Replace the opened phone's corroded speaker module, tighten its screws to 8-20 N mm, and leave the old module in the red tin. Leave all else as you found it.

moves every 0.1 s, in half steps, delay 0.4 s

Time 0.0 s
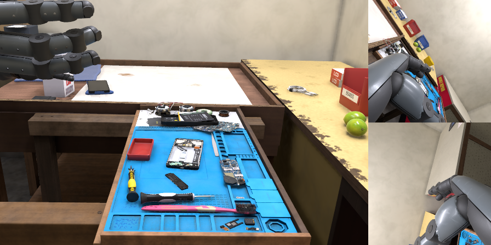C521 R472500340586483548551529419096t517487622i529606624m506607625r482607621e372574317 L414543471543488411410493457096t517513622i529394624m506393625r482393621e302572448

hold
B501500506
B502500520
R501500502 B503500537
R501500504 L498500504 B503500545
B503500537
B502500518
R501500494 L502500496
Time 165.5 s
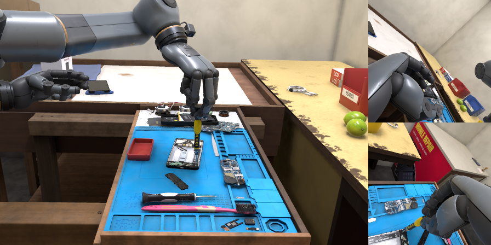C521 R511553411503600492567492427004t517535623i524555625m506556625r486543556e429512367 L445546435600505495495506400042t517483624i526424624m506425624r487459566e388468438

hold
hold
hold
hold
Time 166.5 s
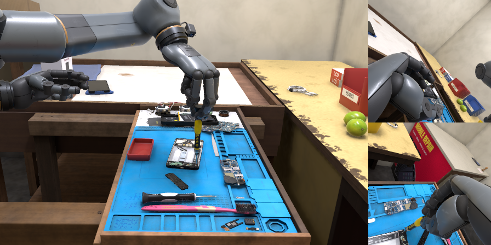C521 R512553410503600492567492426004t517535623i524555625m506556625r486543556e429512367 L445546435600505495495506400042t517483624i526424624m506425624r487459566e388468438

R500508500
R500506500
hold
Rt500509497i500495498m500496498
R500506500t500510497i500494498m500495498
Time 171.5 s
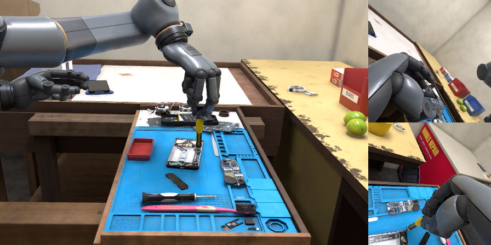C521 R512552411503600492568493427004t517535623i524555625m506555624r486543556e429513369 L445546435600505495495506400042t517483624i526424624m506425624r487459566e388468438

R497502502i500495498m500496498
R497504502
hold
R498500501
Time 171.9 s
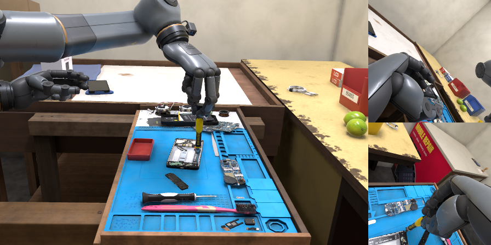C521 R512552411503600492568492427004t517535623i524555625m506556624r486543556e428513369 L445546435600505495495506400042t517483624i526424624m506425624r487459566e388468438

hold
hold
R499500498
hold
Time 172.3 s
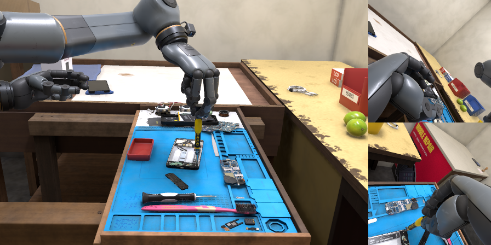C521 R512553411503600492568492427004t516535623i524555625m506556624r486543556e428513369 L445546435600505495495506400042t517483624i526424624m506425624r487459566e388468438

hold
hold
R498502501
R500504500
R500506500
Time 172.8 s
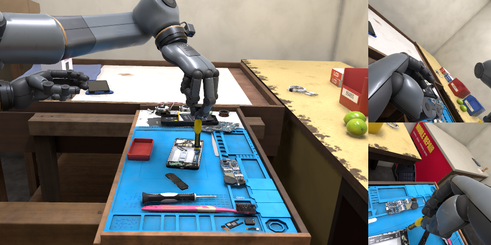C521 R512553411503600492568492427004t516535623i524555625m506556624r486543556e429513368 L445546435600505495495506400042t517483624i526424624m506425624r487459566e388468438

R500506500
hold
R500506500t501508497
Rt501510497i500495498m500495498
Rt502511496i500494498
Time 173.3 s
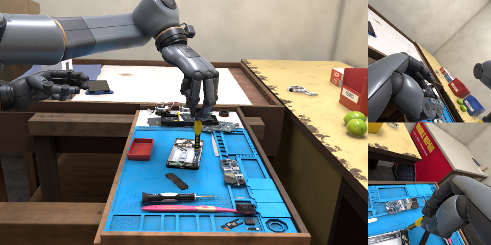C521 R512554411504600492568492427004t516535623i524555625m506556624r486543556e428514369 L445546435600505495495506400042t517483624i526424624m506425624r487459566e388468438

R500506500501496502500
R498506501500474503500
R498506501498450501500e522550419
R499504498500438500500
R498504497500426500500
